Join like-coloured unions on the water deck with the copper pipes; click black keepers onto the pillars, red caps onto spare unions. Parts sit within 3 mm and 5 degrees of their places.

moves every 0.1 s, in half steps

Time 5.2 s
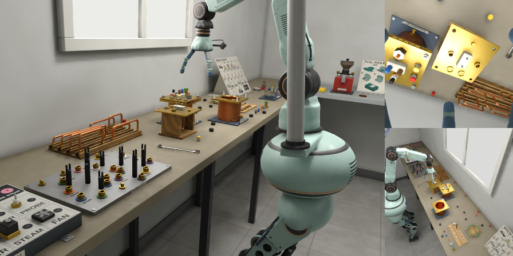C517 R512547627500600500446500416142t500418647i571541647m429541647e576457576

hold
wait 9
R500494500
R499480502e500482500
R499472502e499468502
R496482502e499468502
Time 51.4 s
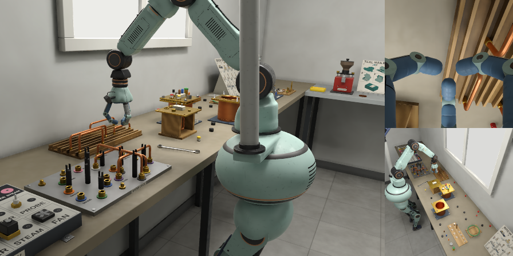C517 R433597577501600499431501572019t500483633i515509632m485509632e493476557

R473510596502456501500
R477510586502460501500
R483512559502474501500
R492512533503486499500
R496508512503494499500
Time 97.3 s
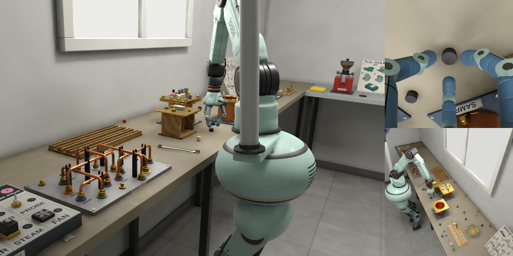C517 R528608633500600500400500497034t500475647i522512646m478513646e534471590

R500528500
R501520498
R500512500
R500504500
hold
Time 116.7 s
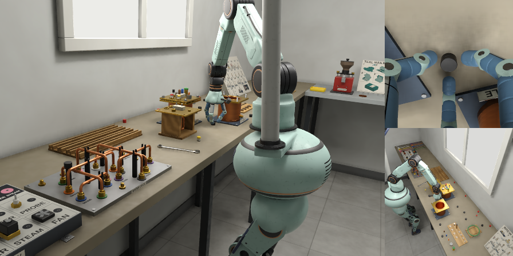C517 R532611662500600500402500479034t500475647i522513646m478513646e545480610

R500510500
R500502500
hold
hold
Rt500506500i491495500m509495500
hold
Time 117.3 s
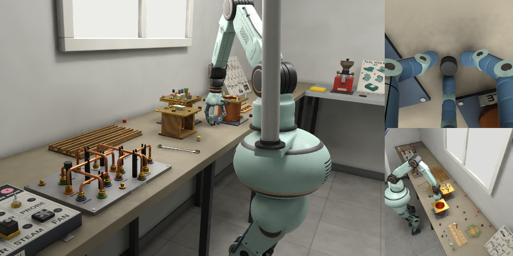C517 R532613662500600500402500479027t500478647i518511647m482511647e545481611

Rt500506500i496497500m504497500
Rt500502499i499499499m501499499
Rt500505498i496497498m505497498
Rt500507497i492495496m508495496
R500498500
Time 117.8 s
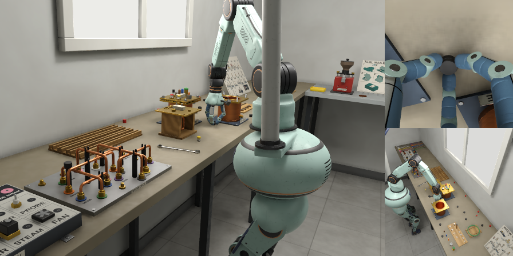C517 R532613662500600500402500479017t500483646i514509646m486508646e545481611

R500492500
R500474500t500505498
R500450500
R499430497i494496497
R498420496
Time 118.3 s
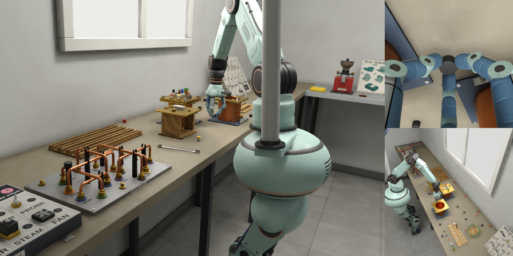C517 R532600661500600500402500479017t500482646i514508646m486508646e547475605

R493416485
R484416470498498499500
R475426449498494499500
R466440430497492501500
R462452418499494502500
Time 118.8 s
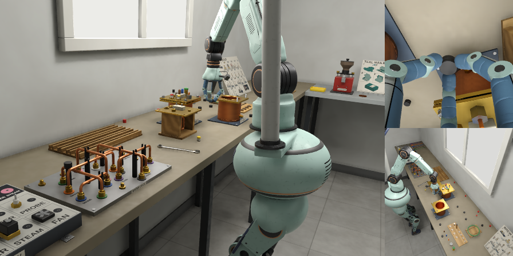C517 R525580648500600500403500475017t500482646i514508646m486508646e549463589

R459460411500492500500
R458468410498492499500
R456474409498492499500
R454480405497490501500
R454488405497490501500
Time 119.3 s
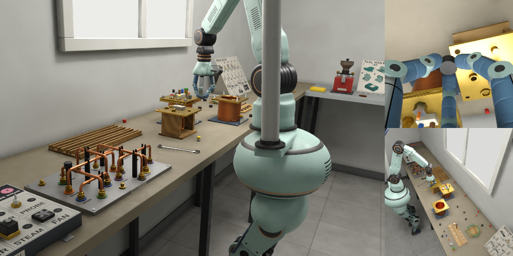C517 R513573623500600500406500467017t500482646i514508646m486508646e550454570

R455494403499492502500
R455496403499492502500
R454498405497492501500
R454502405497490501500
R454506405499490502500
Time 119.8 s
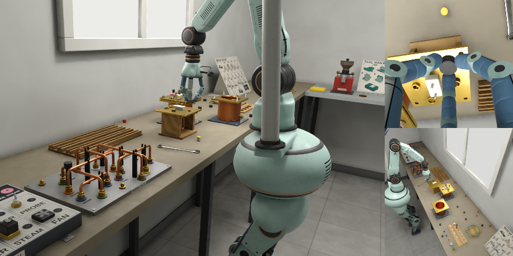C517 R501572596500600500409500459017t500482646i514508646m486508646e552451559

R454506405499492502500
R455508403497492501500
R452512404497490501500
R452514404499490502500
R452514404499492502500
